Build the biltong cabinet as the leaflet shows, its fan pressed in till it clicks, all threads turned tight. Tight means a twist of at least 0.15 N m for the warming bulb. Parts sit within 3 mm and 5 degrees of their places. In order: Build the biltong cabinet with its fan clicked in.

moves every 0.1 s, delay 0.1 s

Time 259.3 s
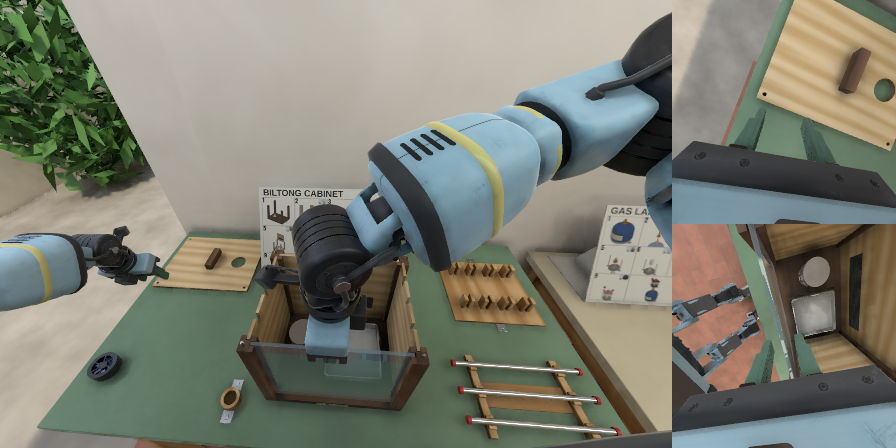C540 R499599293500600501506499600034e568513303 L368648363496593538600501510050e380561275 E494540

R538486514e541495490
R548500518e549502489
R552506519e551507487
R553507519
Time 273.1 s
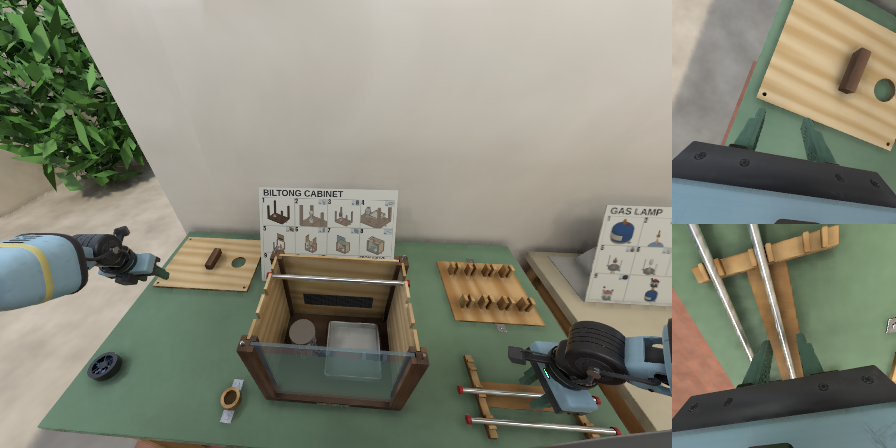C540 R604661293500600500506500600034e644555249 L368648363496593538600501510050e380561275 E494540

R500505500
hold
hold
R500500500500499501466
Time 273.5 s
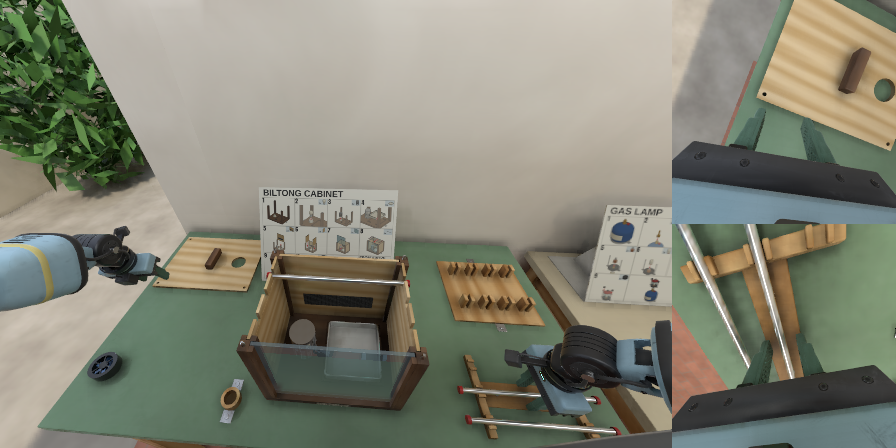C540 R604663293500600500506500600034e643556251 L368648363496593538600501510050e380561275 E494540

hold
R500501500500500500500
hold
hold
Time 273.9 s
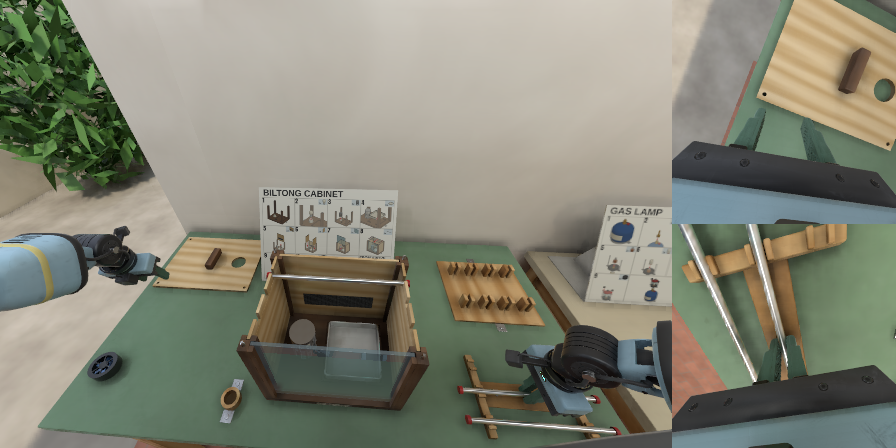C540 R604663293499600500505500600009e643556251 L368648363496593538600501510050e380561275 E494540

hold
R500491500
R499479500
R496466501
R493457501499500500500
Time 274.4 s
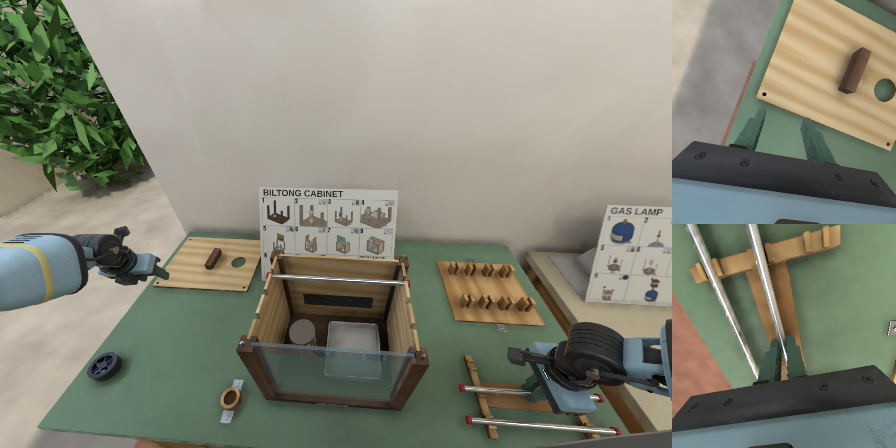C540 R604657293500600500506500600009e645554246 L368648363496593538600501510050e380561275 E494540

R486451502
R481450504
R478451505
R477451505
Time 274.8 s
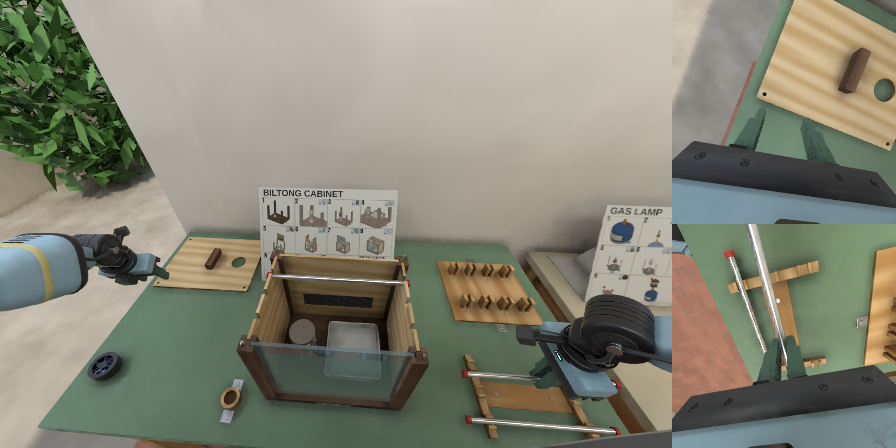C540 R599639294500600500505500600009e646552241 L368648363496593538600501510050e380561275 E494540

R477451505
R476450506500500501500
R476451506
R475452506
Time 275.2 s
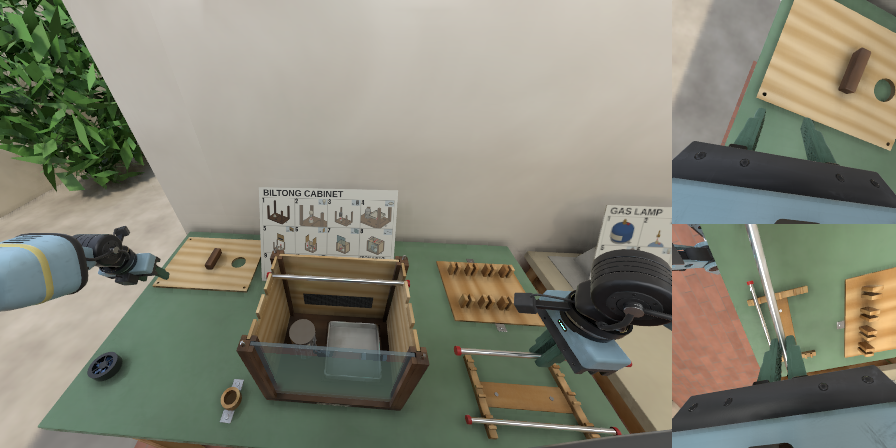C540 R589617296500600500506500600009e645550244 L368648363496593538600501510050e380561275 E494540

R470457506e491489532
R463462508e486484541
R457471510e481482547
R452480511
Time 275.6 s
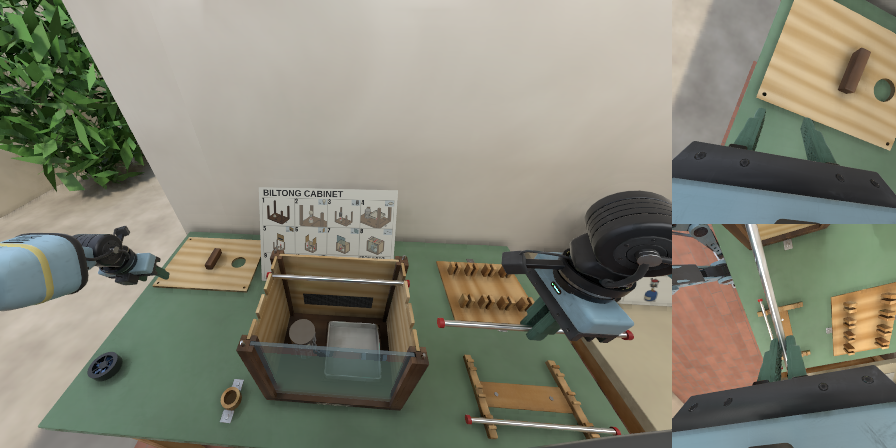C540 R576598299500600500506500600009e641545257 L368648363496593538600501510050e380561275 E494540

R448490512
R447497512500500501500
R447501512e460490547
R447502512e457490543
